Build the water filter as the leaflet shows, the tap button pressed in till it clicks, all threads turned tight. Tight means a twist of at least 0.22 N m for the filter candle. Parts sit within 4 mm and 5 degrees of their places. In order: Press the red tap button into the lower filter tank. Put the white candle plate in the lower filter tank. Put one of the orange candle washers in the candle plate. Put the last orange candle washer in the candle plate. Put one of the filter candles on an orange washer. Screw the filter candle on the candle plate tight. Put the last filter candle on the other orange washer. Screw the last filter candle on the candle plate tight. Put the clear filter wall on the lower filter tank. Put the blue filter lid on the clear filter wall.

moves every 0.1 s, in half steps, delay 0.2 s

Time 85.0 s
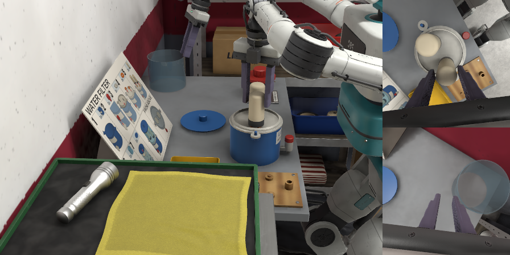C527 R488645669468594491472500596028e585583669 L540637544500600500595500469053e554574470

L500500500500386500500e512472502
L500500500500386500500
L500500500500386500500e514472504
L500500500500386500500
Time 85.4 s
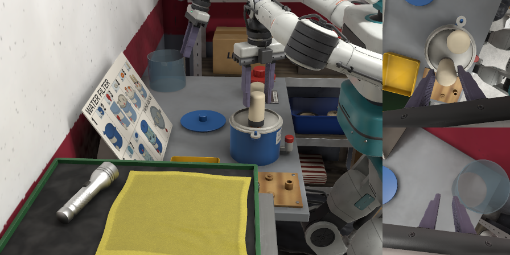C527 R488645669468594491472500596028e585583669 L540637544499600500585501553053e556568471

L500498500502386500500e514472504
L500500500502388500500
L500500500500388500500e518470508
L500500500500386500500
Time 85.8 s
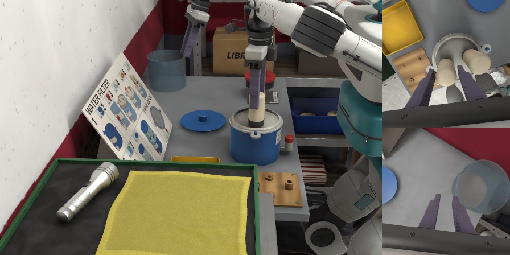C527 R488645669468594491472500596028e585583669 L540637544500600500514500599053e559562472

L500498502500386500500e520468510
L500500500502392500500
L500500500502418500500
L500500500500448498485e512484508
